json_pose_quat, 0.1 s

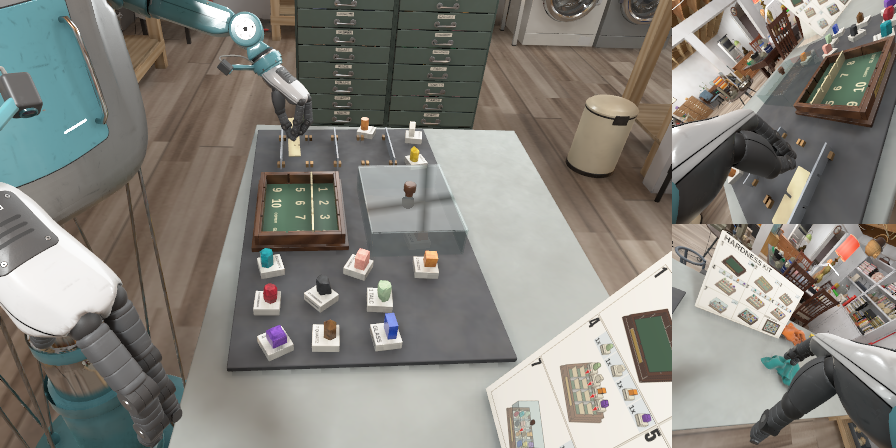R 484 -190 294, 0 0 -100, 100 0 0, 96, tips 15 -12 123, 21 106 124, 4 106 125. L 146 504 66, 6 -7 -100, -99 -11 -5, 0, tips 15 -43 124, 21 -51 126, 4 -49 124. Base. Camera 721 -289 584, -40 68 -62, 85 52 2
{"right": {"position": [0.484, -0.190, 0.294], "rotation": [0.000, -0.707, -0.707, 0.000], "gripper": 0.096, "thumb": [0.015, -0.012, 0.123], "index": [0.021, 0.106, 0.124], "middle": [0.004, 0.106, 0.125]}, "left": {"position": [0.146, 0.504, 0.066], "rotation": [0.004, 0.744, -0.667, 0.045], "gripper": 0.000, "thumb": [0.015, -0.043, 0.124], "index": [0.021, -0.051, 0.126], "middle": [0.004, -0.049, 0.124]}, "base": [0.000, 0.000, 0.000]}

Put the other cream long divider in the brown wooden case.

{"right": {"position": [0.484, -0.190, 0.295]}, "left": {"position": [0.144, 0.511, 0.085], "rotation": [0.001, 0.814, -0.580, 0.013], "thumb": [0.016, -0.047, 0.123], "index": [0.021, -0.047, 0.124], "middle": [0.004, -0.048, 0.124]}}
